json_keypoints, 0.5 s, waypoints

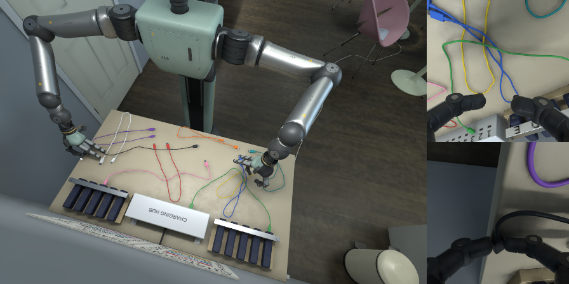R 543 -415 4, 40 18 -90, -24 97 8, 10, tips 0 -14 129, 23 103 129, 0 13 130, -23 103 129. L 464 440 138, 20 -15 -97, 63 78 1, 25, tips 0 23 129, 23 -103 129, 0 -20 131, -23 -103 129. Base. Camera 768 305 966, -46 -8 -89, -26 96 5
{"right": {"points": [494.7, -435.8, 112.2, 546.2, -429.0, 3.0, 539.0, -400.2, 5.5], "thumb": [0.0, -14.4, 129.2], "index": [23.0, 102.8, 129.0], "middle": [0.0, 13.2, 130.2], "ring": [-23.0, 102.5, 129.3]}, "left": {"points": [440.3, 458.1, 254.0, 478.3, 457.1, 137.9, 449.8, 422.2, 137.7], "thumb": [0.0, 22.6, 128.9], "index": [23.0, -102.6, 129.2], "middle": [0.0, -20.2, 130.9], "ring": [-23.0, -102.6, 128.9]}, "base": [0.0, 0.0, 0.000]}

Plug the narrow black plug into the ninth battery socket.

{"right": {"points": [495.7, -439.1, 110.9, 547.1, -432.4, 1.7, 540.0, -403.7, 4.1], "thumb": [0.0, -15.0, 128.7], "index": [23.0, 102.5, 129.4], "middle": [0.0, 12.7, 131.0], "ring": [-23.0, 102.5, 129.5]}, "left": {"points": [440.6, 458.1, 253.9, 478.6, 457.2, 137.9, 450.0, 422.0, 137.6], "thumb": [0.0, 22.5, 128.9], "index": [23.0, -102.8, 129.1], "middle": [0.0, -20.3, 130.8], "ring": [-23.0, -103.0, 128.5]}, "base": [0.1, -0.1, 0.000]}
